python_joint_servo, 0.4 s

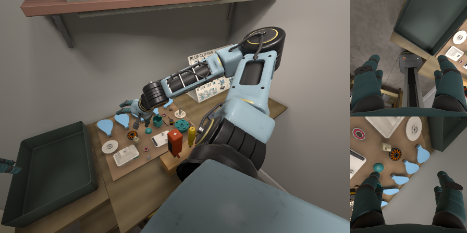R joints 20 110 -35 138 51 -43 43, 448 -367 977, 64 -7 -76, 73 36 58, 112, tips 19 -66 131, 19 66 131, -19 66 131, -19 -66 131. L joints 106 18 -92 76 -76 97 -31, 510 47 1080, 0 0 -100, 0 -100 0, 112, tips 19 66 131, 19 -66 131, -19 -66 131, -19 66 131. Torso joints 697. Base. Head -62 45. Camera 92 -73 1400, 33 -62 -71, -88 -47 0
right.servo_j([0.341, 1.918, -0.617, 2.404, 0.891, -0.756, 0.752])
right.gripper.move(0.112)
right.move_thumb(0.019, -0.066, 0.131)
right.move_index(0.019, 0.066, 0.131)
right.move_middle(-0.019, 0.066, 0.131)
right.move_ring(-0.019, -0.066, 0.131)
left.servo_j([1.856, 0.309, -1.606, 1.331, -1.319, 1.685, -0.539])
left.gripper.move(0.112)
left.move_thumb(0.019, 0.066, 0.131)
left.move_index(0.019, -0.066, 0.131)
left.move_middle(-0.019, -0.066, 0.131)
left.move_ring(-0.019, 0.066, 0.131)
torso.move(0.697)
base.move(0.000, 0.000, 0.000)
head.move(-1.081, 0.784)

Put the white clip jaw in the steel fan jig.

right.servo_j([0.713, 1.661, -0.854, 2.263, 1.321, -1.299, 0.024])
left.servo_j([1.857, 0.308, -1.605, 1.328, -1.319, 1.686, -0.541])
